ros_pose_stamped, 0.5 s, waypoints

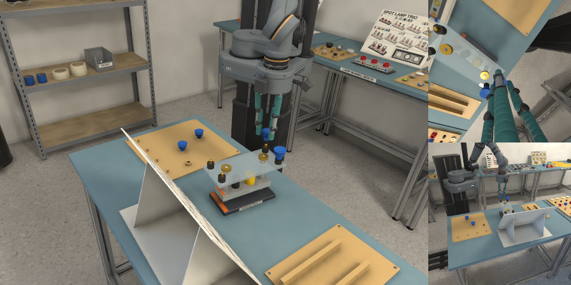R 389 266 187, 0 -1 -100, -56 -83 1, 33. Base. Camera 1168 622 678, -69 -48 -54, -58 81 2
pose: {position: {x: 0.3894, y: 0.2661, z: 0.1873}, orientation: {x: 0.956, y: -0.293, z: -0.001, w: 0.004}}
gripper: {position: 0.0326}
base: {forward: 0.0000, left: 0.0000, turn_left: 0.000}

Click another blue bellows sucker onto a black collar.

pose: {position: {x: 0.3895, y: 0.2671, z: 0.1823}, orientation: {x: 0.956, y: -0.293, z: 0.000, w: 0.000}}
gripper: {position: 0.0312}
